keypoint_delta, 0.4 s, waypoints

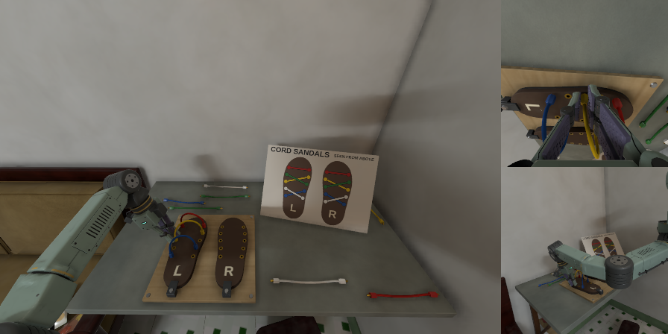R -279 557 418, 35 94 -1, -5 3 100, 12. Base. Camera 609, 0 54 84, 100 0 0

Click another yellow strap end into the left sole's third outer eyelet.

R501498501499499485497501515 B500500500
